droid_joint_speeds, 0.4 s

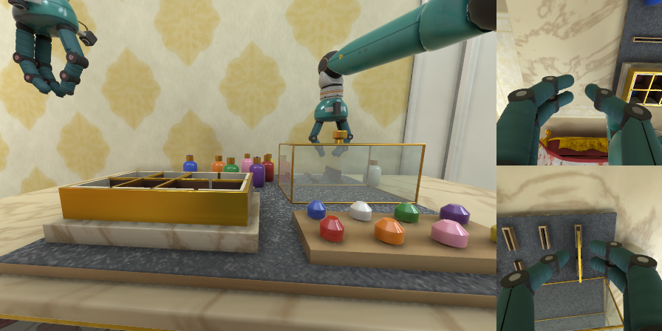R joints 126 42 -84 41 -82 94 -65, 697 -190 892, 3 -4 -100, 2 -100 5, 24, tips 0 -21 145, 12 20 147, -12 20 146. L joints 149 98 -95 99 -67 105 -57, 465 375 1020, 0 -1 -100, -1 -100 1, 13, tips 0 16 146, 12 -14 147, -12 -14 147. Torso joints 338. Base. Head 5 8. Camera 182 8 919, 99 9 -14, 9 -100 0

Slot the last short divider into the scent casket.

[-0.15, 0.02, -0.02, 0.14, -0.03, -0.14, 0.10, 0.93, 0.000, 0.013, 0.000, 0.000, -0.013, 0.000, 0.000, -0.009, 0.000, 0.00, 0.00, 0.00, 0.00, 0.00, 0.00, 0.00, 0.90, 0.000, 0.000, 0.000, 0.000, 0.000, 0.000, 0.000, 0.000, 0.000, 0.000, 0.000, 0.000, 0.000, 0.00, 0.00]
